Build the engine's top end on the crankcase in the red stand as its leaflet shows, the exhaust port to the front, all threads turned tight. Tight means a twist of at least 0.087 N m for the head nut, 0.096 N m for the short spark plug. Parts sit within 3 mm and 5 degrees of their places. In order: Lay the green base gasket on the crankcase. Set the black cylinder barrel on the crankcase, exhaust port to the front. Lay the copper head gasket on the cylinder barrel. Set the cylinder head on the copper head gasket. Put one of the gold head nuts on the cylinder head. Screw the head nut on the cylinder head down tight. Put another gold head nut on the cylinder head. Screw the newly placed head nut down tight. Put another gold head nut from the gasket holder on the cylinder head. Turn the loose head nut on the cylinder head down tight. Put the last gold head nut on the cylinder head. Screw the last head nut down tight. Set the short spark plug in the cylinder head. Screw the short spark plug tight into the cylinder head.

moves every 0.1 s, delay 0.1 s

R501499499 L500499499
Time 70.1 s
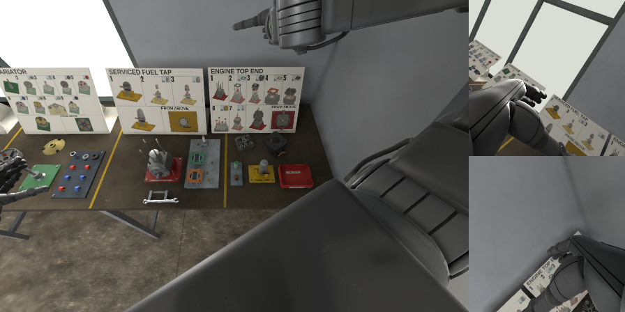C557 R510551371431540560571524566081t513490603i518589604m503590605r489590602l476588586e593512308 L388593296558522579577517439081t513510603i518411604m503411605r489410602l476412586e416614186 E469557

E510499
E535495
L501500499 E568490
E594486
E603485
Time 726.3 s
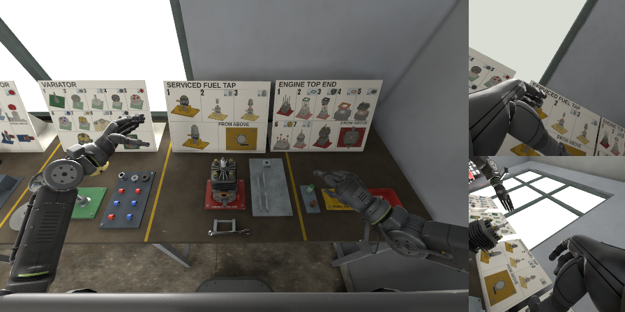C553 R558613313458557570443423529041t512503598i512576599m506536562r492534556l482533550e630555239 L436594343590522538535517408081t513510603i518411604m503411605r489410602l476412586e403614234 E500553

done
